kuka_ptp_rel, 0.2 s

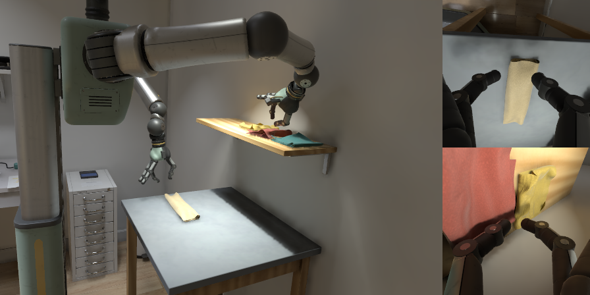R joints 104 37 -104 80 -43 37 53, 659 -66 418, 8 72 -69, -17 69 70, 12, tips 0 -16 145, 23 102 129, 0 14 146, -23 103 129. L joints 92 68 -139 128 -39 -29 -40, 344 302 93, 15 -8 -99, 99 8 15, 40, tips 0 30 145, 23 -100 132, 0 -28 147, -23 -100 131. Torso joints 872. Base. Camera -15 -1034 560, 42 88 -22, 91 -42 7

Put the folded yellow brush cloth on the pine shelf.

R: PTP_REL {A1 -0.33, A2 0.56, A3 -0.49, A4 -1.18, A5 -0.77, A6 2.09, A7 -0.75}
R: GRIP(12.5)
